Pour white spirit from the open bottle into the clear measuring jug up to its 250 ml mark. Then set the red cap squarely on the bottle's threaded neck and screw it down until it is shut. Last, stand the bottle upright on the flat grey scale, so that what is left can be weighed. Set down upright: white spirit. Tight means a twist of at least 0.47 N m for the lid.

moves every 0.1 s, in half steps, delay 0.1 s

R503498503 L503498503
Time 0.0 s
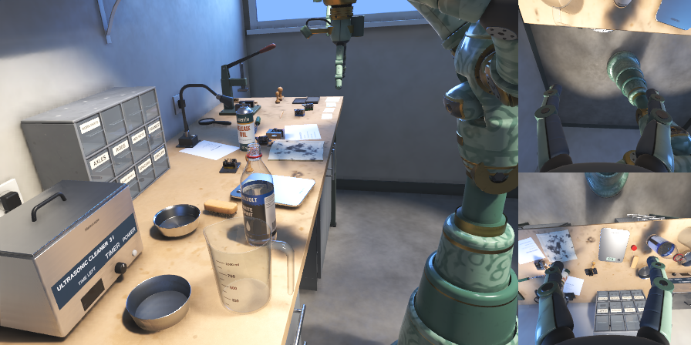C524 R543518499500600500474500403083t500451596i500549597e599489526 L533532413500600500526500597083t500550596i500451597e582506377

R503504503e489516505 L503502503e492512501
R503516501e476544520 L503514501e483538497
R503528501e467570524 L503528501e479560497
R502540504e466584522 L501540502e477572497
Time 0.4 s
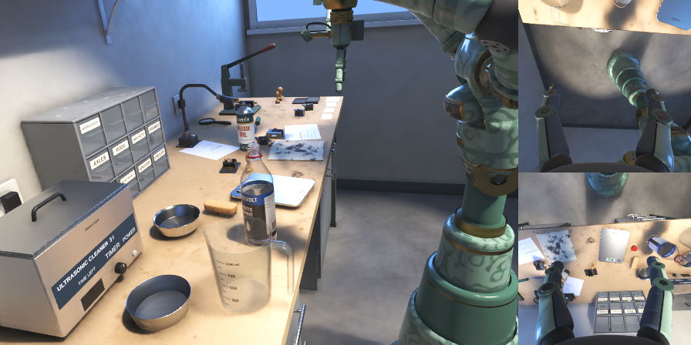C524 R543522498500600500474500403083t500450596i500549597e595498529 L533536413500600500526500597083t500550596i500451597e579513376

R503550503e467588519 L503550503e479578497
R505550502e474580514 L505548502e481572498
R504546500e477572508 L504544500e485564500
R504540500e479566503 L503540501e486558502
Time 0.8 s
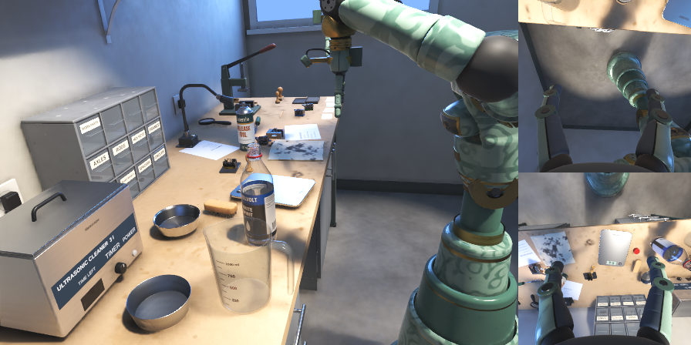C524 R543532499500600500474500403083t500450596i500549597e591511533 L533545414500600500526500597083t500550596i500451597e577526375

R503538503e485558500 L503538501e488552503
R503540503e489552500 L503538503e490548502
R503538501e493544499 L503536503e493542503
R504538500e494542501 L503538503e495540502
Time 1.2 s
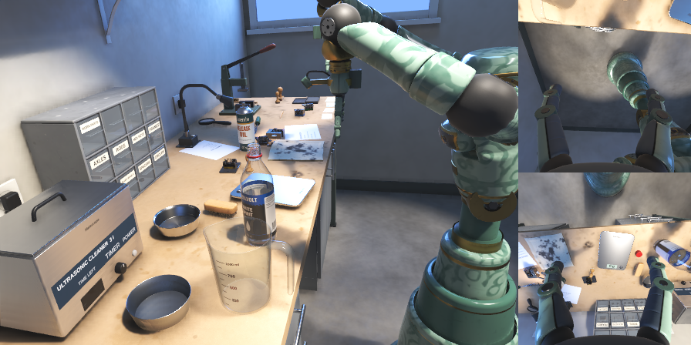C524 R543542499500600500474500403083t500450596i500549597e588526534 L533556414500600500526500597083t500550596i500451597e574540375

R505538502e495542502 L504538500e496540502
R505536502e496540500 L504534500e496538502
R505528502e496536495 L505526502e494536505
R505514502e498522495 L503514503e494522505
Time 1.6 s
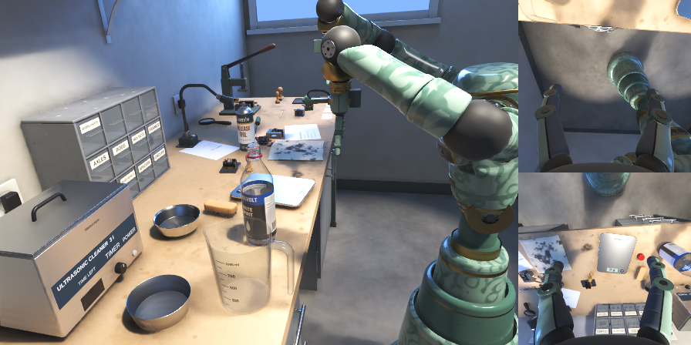C524 R543550499500600500474500403083t500450596i500549597e587535534 L533563413500600500526500597083t500550596i500451597e574549375

hold
L504498500
hold
hold
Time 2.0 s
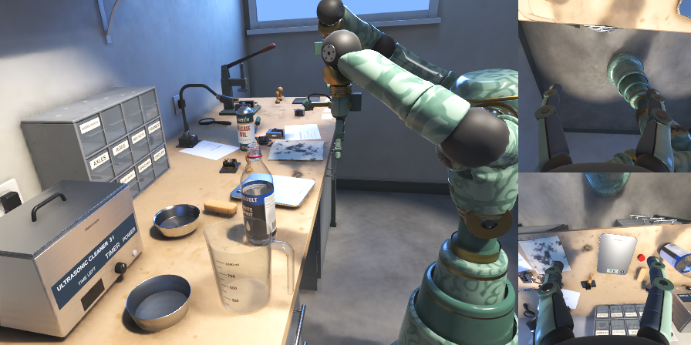C524 R544550499500600500474500403083t500450596i500549597e587535534 L533564413500600500526500597083t500550596i500451597e574549375

hold
R503500501 L499504503503494503500
L497510503507486506500
L491516504513474509500
L486524504518464511500
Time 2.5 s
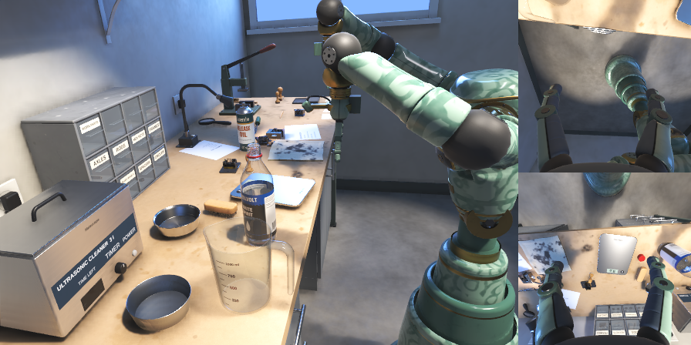C524 R543550499500600500474500403083t500450596i500549597e587536534 L532565414497600504519497598083t500550596i500451597e575551373

L482532504524456513500
L478536505531450515500
L477536508534446513500
L477534508537446509500
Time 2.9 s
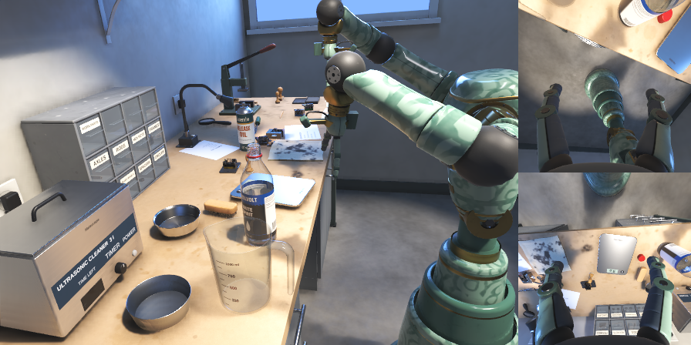C524 R543550498500600500474500403083t500450596i500549597e587536534 L527573415483596521486477596083t500550596i500451597e579558368

L479534507540448506500
L479534507542450505500
L479532507543452503500
L479530507546452499500
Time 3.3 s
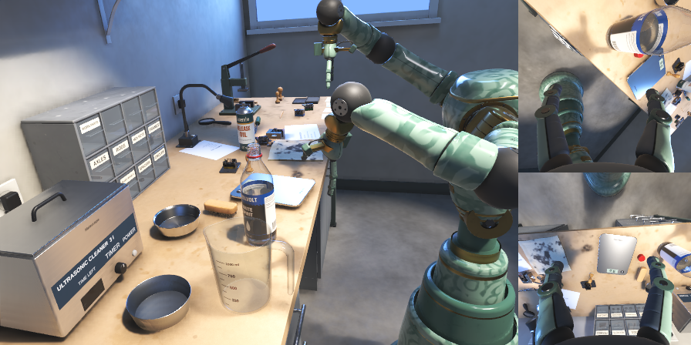C524 R543550499500600500474500403083t500450596i500549597e587536534 L521580417468586539453449572083t500550596i500451597e584564364

L480530509547454496500
L480530509548458496500
L480528509552460494500
L482526508553462491500
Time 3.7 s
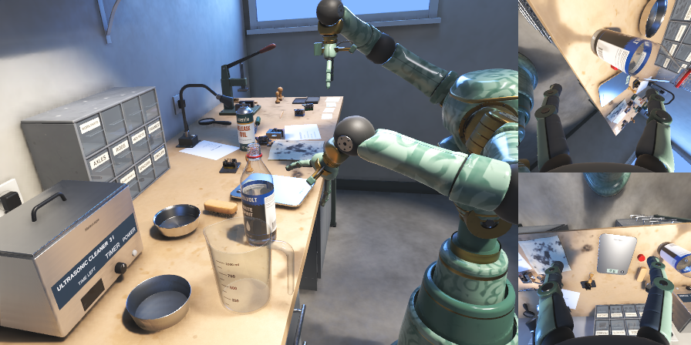C524 R543550499500600500474500403083t500450596i500549597e587536534 L516587418455570555433433531083t500550596i500451597e589568362

L483526510555466490500
L483524510556470488500
L483522510557472485500
L483520512557476485500
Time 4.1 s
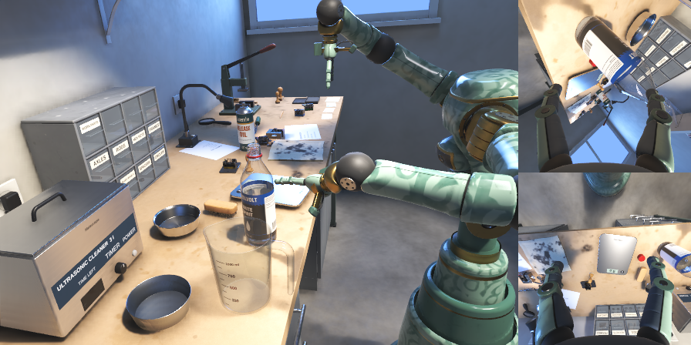C524 R543550499500600500474500403083t500450596i500549597e587536534 L511592420445549567424437484083t500550596i500451597e591570361

L483518512553480487500
L484516509551482486500
L486516508548486485500
L489514509548490485500
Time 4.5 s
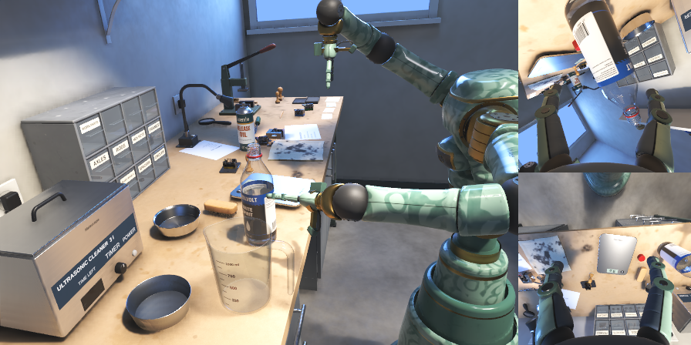C524 R543550499500600500474500403083t500450596i500549597e587536534 L507597422439528574423459452083t500550596i500451597e588572362

L489512509548492485500
L489510509546494486500
L489508509543494489500
L493504508533496491500
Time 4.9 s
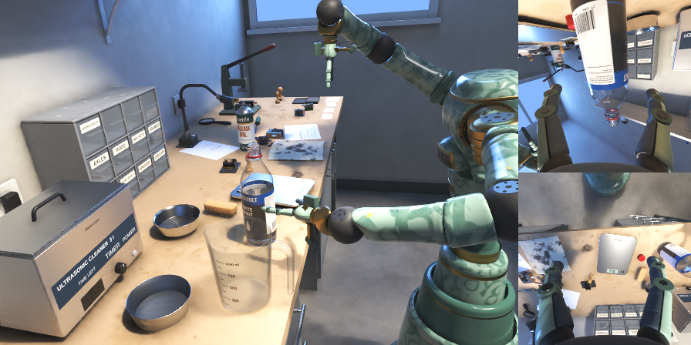C524 R543550499500600500474500403083t500450596i500549597e587536534 L504600424437509577423487438083t500550596i500451597e584576364

L496502506524498494500
L499500503512500497500
hold
hold
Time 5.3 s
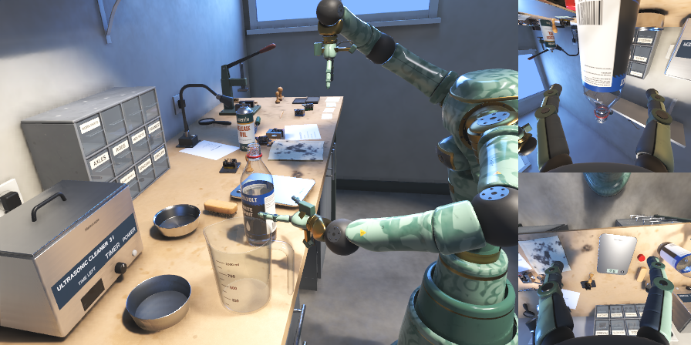C524 R543550499500600500474500403083t500450596i500549597e587536534 L503601425436500577423500436083t500550596i500451597e583577365

L503498503500500500500
hold
L502498504
L495496509
L489496518
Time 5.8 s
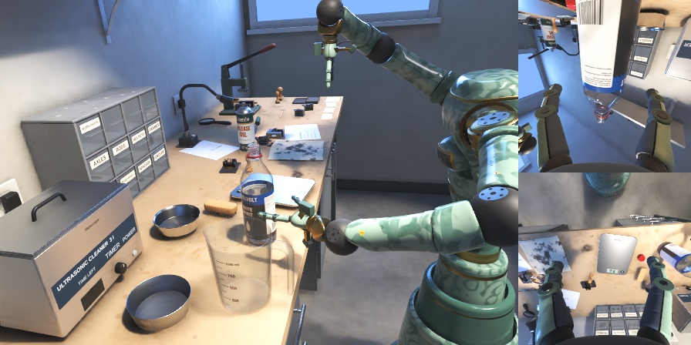C524 R543550499500600500474500403083t500450596i500549597e587536534 L502600426436500577423500436083t500550596i500451597e582577365

L480498529
L473498538
L471498542
L472498539
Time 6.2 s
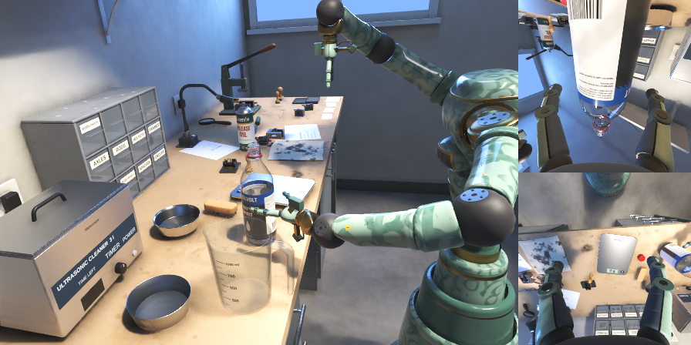C524 R543550499500600500474500403083t500450596i500549597e587536534 L496600433436500577423500436083t500550596i500451597e576580370

L477498532
L485498524
L490498516
L495498509
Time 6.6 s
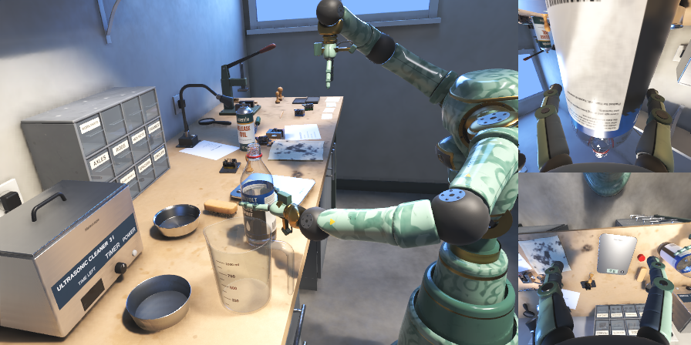C524 R543550499500600500474500403083t500450596i500549597e587536534 L492600438436500577423500436083t500550596i500451597e571581374

L501498506
hold
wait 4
L505496502
hold
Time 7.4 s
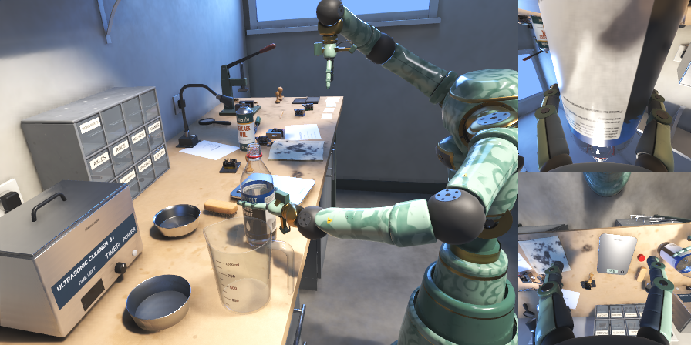C524 R543550499500600500474500403083t500450596i500549597e587536534 L491600439436500577423500436083t500550596i500451597e571582374

L505498502
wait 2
Lt500495500i500505500
hold
Lt500495500i500505500
Lt500496500i500504500
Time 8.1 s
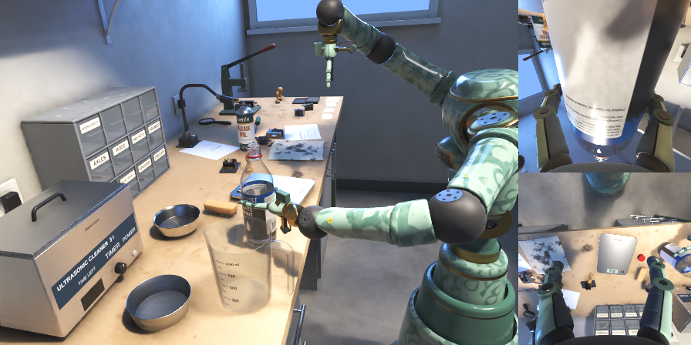C524 R543550499500600500474500403083t500450596i500549597e587536534 L492600439436500577423500436079t500545597i500455597e571582374

Lt500496500i500504500
Lt500499500i500504500
Lt500502500i500504500
Lt500495501i500507501
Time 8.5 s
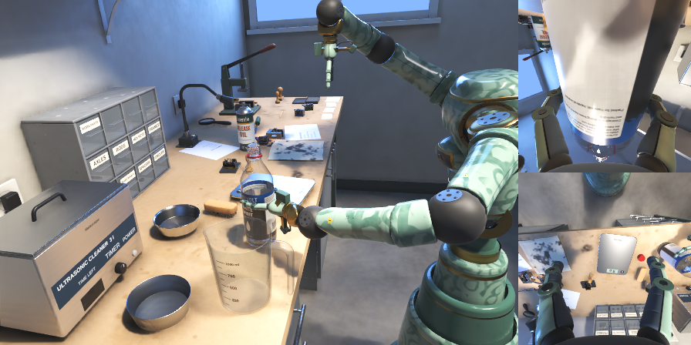C524 R543550499500600500474500403083t500450596i500549597e587536534 L492600439436500577423500436073t500543596i500459597e571582374

Lt500476501i500531498
Lt500460495i500551485
Lt500456490i500556475
Li500556473
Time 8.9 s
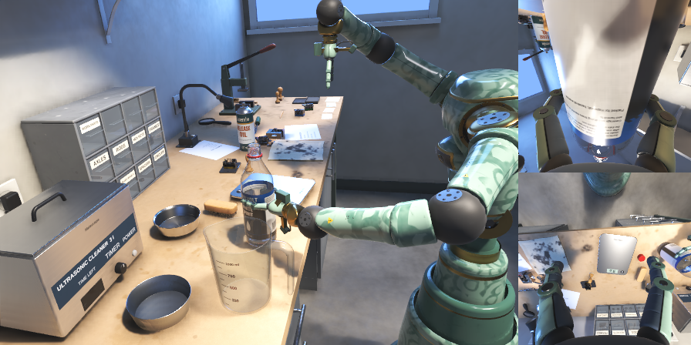C524 R543550499500600500474500403083t500450596i500549597e587536534 L492600439436500577423500436064t500538597i500463597e571582374

L504494500t500460488i500555472
L505486498
L506472495502500499500t500462489
L510456493505500498500
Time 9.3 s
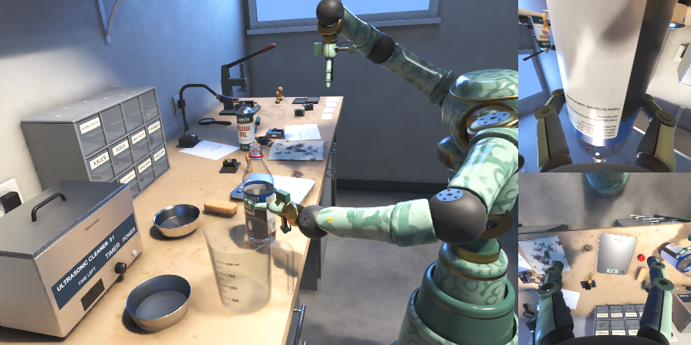C524 R543550499500600500474500403083t500450596i500549597e587536534 L492600439436500577423500436058t500534597i500465597e572581373

L515452489509498491500
L518460485515496484500
L517472484521496479500
L518484485525496478500
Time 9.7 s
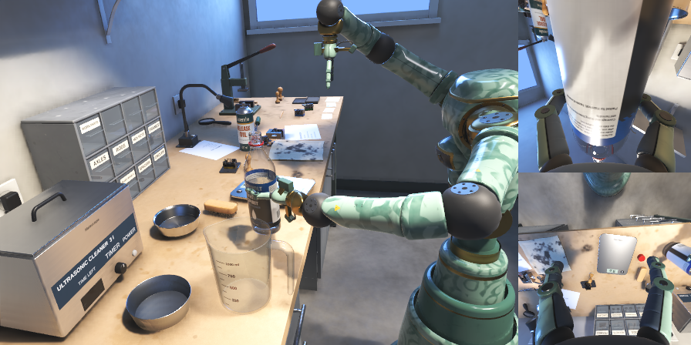C524 R543550499500600500474500403083t500450596i500549597e587536534 L494591435435499576425513435057t500533597i500466597e576577369

L519490485526496475500
L519494483526496475500
L518496485526496475500
L518496485526496475500
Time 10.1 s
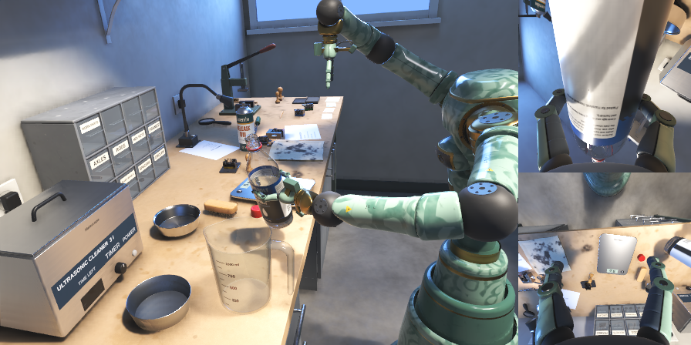C524 R543550499500600500474500403083t500450596i500549597e587536534 L497589431432497573432539438057t500533597i500466597e580576366

L518498485526496475500
L518498485526496475500
L518496485526496475500
L518498487526496475500
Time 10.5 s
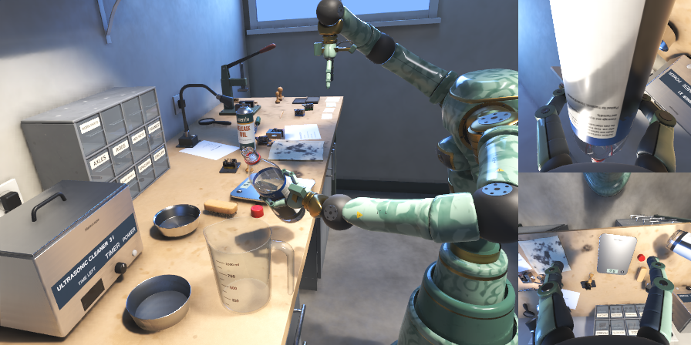C524 R543550499500600500474500403083t500450596i500549597e587536534 L500589427429497570443562446057t500534597i500466597e584575364

L518498485526496475500
L516496486526496475500
L517496488524496476500
L517498488522496477500
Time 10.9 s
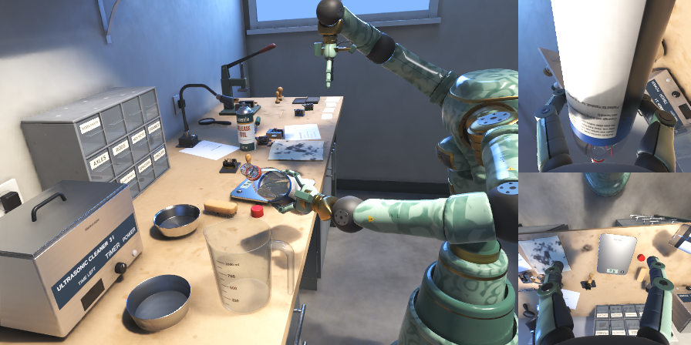C524 R543550499500600500474500403083t500450596i500549597e587536534 L503589424426498568459581458057t500534597i500466597e588574362

L515498489521498479500
L514496492520498482500
L512496492517498484500
L510496493514498487500
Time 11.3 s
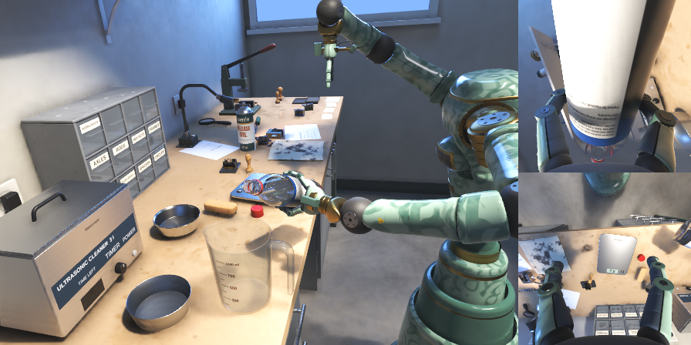C524 R543550499500600500474500403083t500450596i500549597e587536534 L506589421425499566473592470057t500534597i500466597e591573361

L509496496512498488500
L507498497509498491500
L508498499507498492500
L506496499
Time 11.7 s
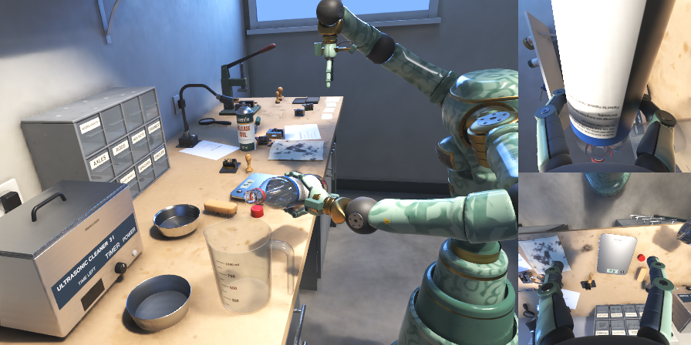C524 R543550499500600500474500403083t500450596i500549597e587536534 L507590419424500565480595477057t500534597i500466597e593572360

L504496500504500498500
Lt500459484i500553468
hold
hold
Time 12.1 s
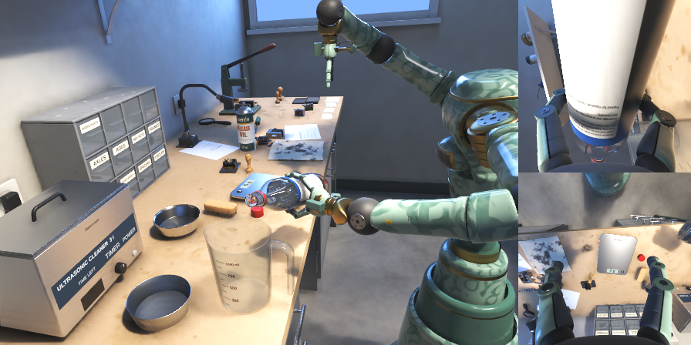C524 R543550499500600500474500403083t500450596i500549597e587536534 L507590419424500565482596479057t500534596i500466597e593572360

hold
L502492504505500496500
L501488506509500491500
L501486506511500491500
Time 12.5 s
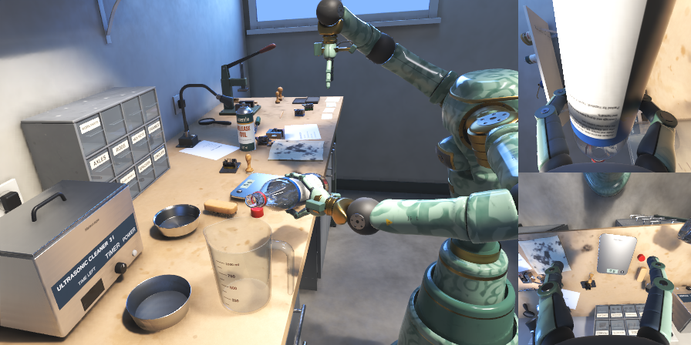C524 R543550499500600500474500403083t500450596i500549597e587536534 L507589419424500565484597481056t500534596i500467597e593572360

L501486506511500491500
L501486506513500490500t500459484i500553467
L500486504513500490500
L502490504508500494500
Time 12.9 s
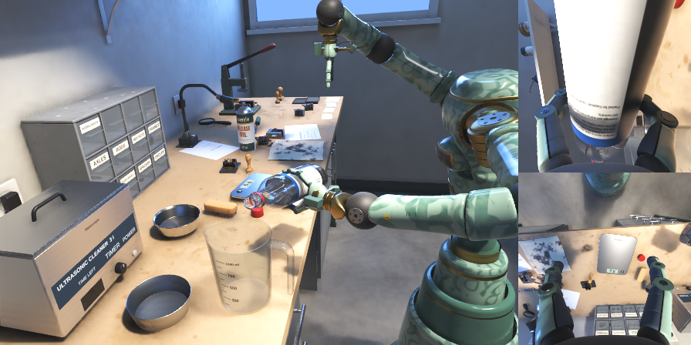C524 R543550499500600500474500403083t500450596i500549597e587536534 L507587420424500565491599489056t500534596i500467597e592572360

L503492503505500496500
hold
L503494503502500499500
hold
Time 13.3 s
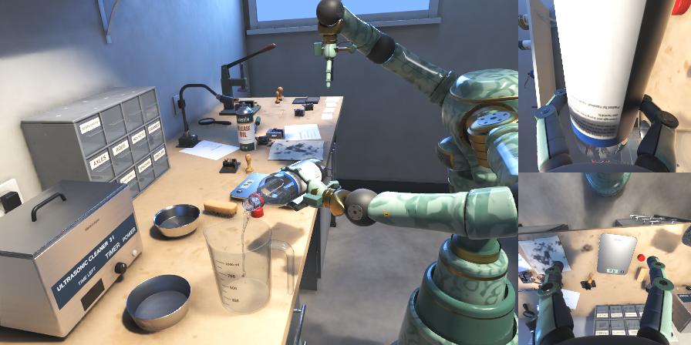C524 R543550499500600500474500403083t500450596i500549597e587536534 L506586420424500565494600492056t500534596i500467597e592572360

L503496503502500499500
hold
hold
hold
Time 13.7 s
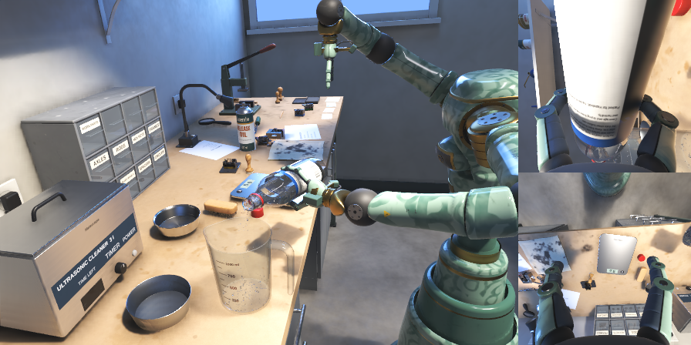C524 R543550499500600500474500403083t500450596i500549597e587536534 L506586420424500565494600493056t500534596i500467597e592572360

hold
L503496503502500499500
hold
L503494503
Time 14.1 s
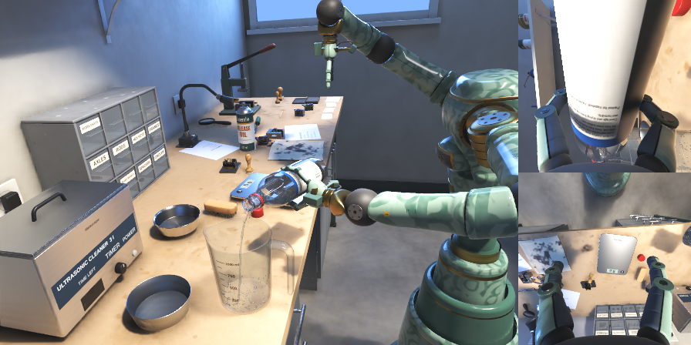C524 R543550499500600500474500403083t500450596i500549597e587536534 L506586420424500565494600494056t500534596i500467597e592572360

hold
L503496501502500499500
hold
L503496503
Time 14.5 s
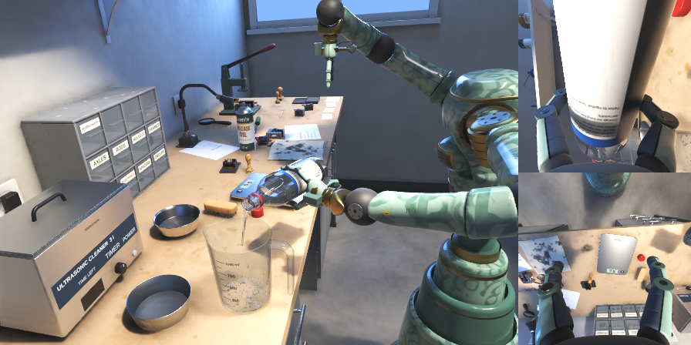C524 R543550499500600500474500403083t500450596i500549597e587536534 L506585420424500565495600494056t500534596i500467597e592572360

L503496503501500497500
hold
L503494503502498499500
hold
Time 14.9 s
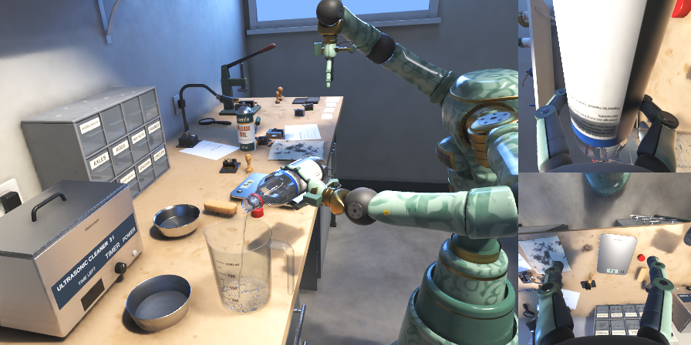C524 R543550499500600500474500403083t500450596i500549597e587536534 L506585420424500565496600495056t500534596i500467597e593572360

L503496503502500499500
hold
L503496503502500499500
L503496503503500497500
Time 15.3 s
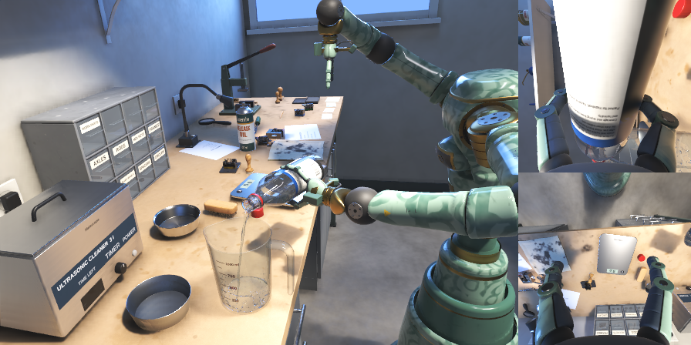C524 R543550499500600500474500403083t500450596i500549597e587536534 L506585420423500564496600496056t500534595i500467597e593572360

hold
L503494501
L503494501502500499500
hold
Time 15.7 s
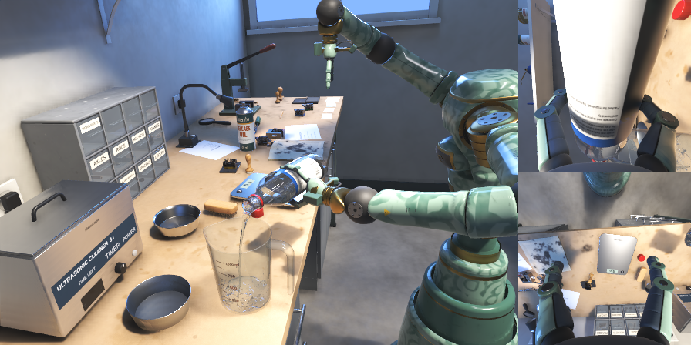C524 R543550499500600500474500403083t500450596i500549597e587536534 L506585420423500564497600497056t500534595i500467597e593571360

L503496503502500499500
L503494503
L503494503502500499500
hold
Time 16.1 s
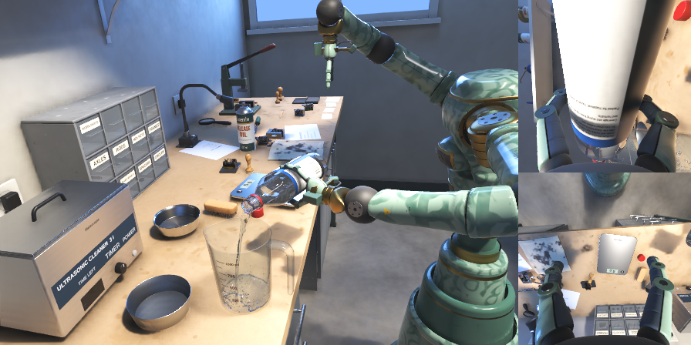C524 R543550499500600500474500403083t500450596i500549597e587536534 L506584420423500564498600498055t500534595i500467597e593571360

L503496503502500499500
hold
L503496503
L503494503502500499500
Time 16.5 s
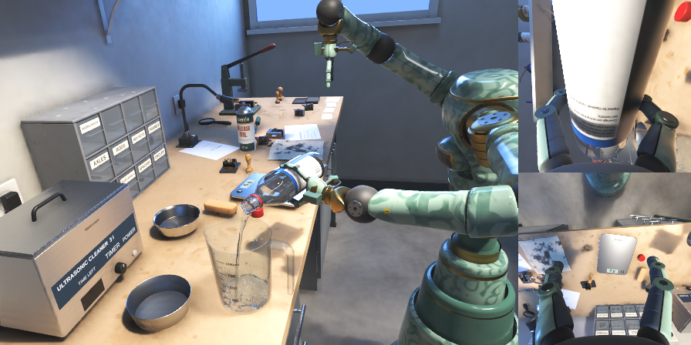C524 R543550499500600500474500403083t500450596i500549597e587536534 L506584420423500564499600499055t500534595i500467597e593571360

hold
hold
hold
L503496501502500499500
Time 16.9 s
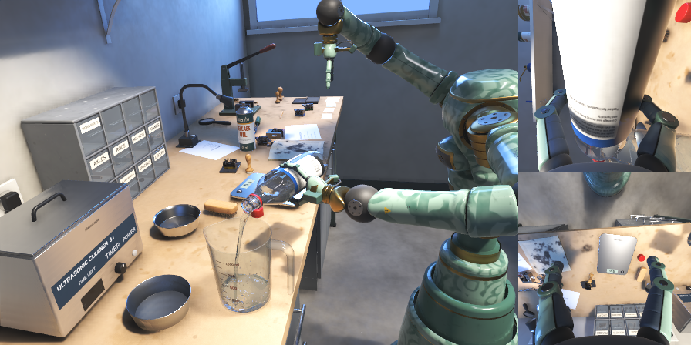C524 R543550499500600500474500403083t500450596i500549597e587536534 L506584420423500564499600499055t500533595i500467597e593571360

hold
L503496503
L503496503501500497500
L503494503
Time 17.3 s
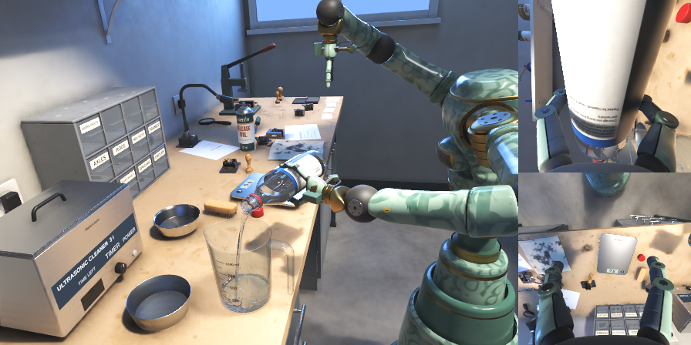C524 R543550499500600500474500403083t500450596i500549597e587536534 L506584420423500564499600500055t500533595i500467597e593571360

hold
hold
hold
L503496503502500499500
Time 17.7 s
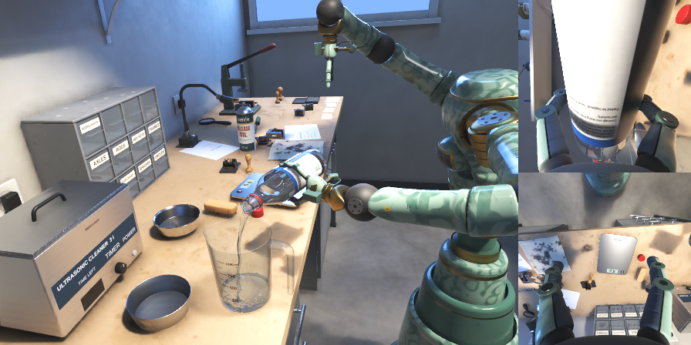C524 R543550499500600500474500403083t500450596i500549597e587536534 L506583420424500564501600500055t500533595i500467597e593571360

hold
hold
hold
hold
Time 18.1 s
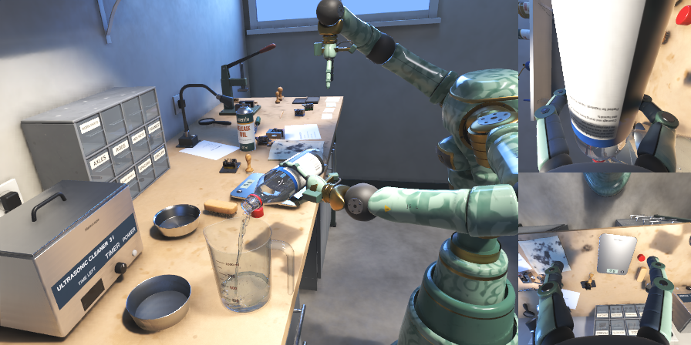C524 R543550499500600500474500403083t500450596i500549597e587536534 L506583420424500564501600501055t500533595i500467597e593571360

L503496503
hold
hold
hold
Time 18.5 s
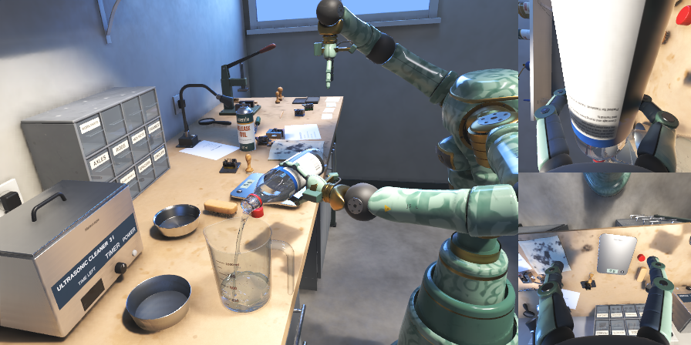C524 R543550499500600500474500403083t500450596i500549597e587536534 L506583420424500564501600501055t500533595i500467597e593571360

hold
hold
hold
hold
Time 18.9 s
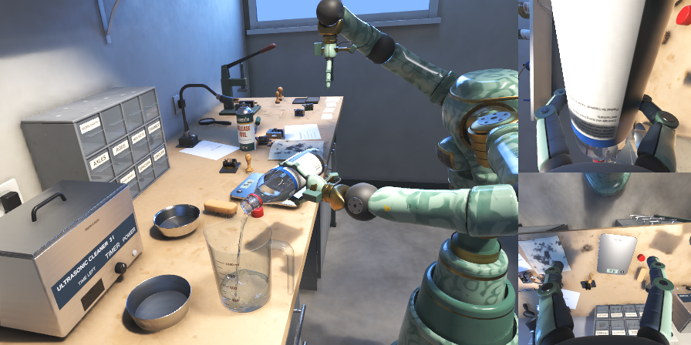C524 R543550499500600500474500403083t500450596i500549597e587536534 L506583420424500564501600501055t500533595i500467597e593571360

hold
hold
hold
hold
